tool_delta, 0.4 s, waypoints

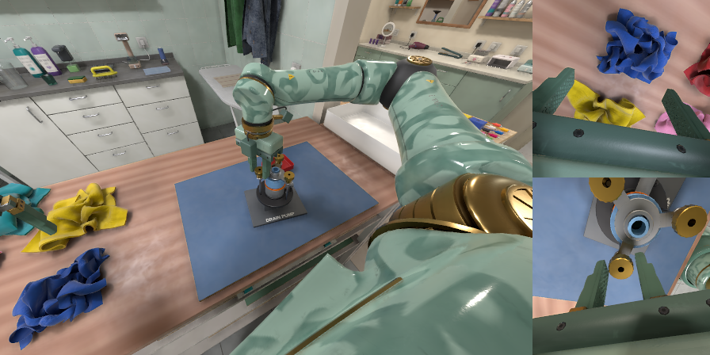R -18 337 354, 0 100 0, 78 0 -62, 35. L -461 310 129, 0 100 0, -77 0 -64, 110. Base. Head -40 46. Camera 516, 0 72 70, 100 0 0

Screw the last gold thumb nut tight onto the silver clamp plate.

R500500498500500500502 L500500500
